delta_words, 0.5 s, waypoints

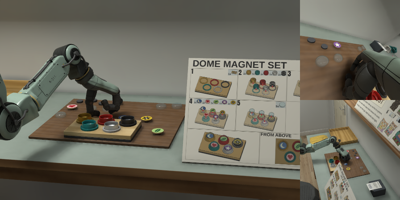R -176 602 1614, -1 100 0, 89 1 46, 17, tips 22 31 129, 23 82 131, 8 52 89, -13 48 80. Base. Camera 622, -1 32 95, 100 3 0

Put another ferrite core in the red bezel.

R down 14 near 1 tipaway 0 close 8t500505500i501494500m500500500r500500499 B501500500
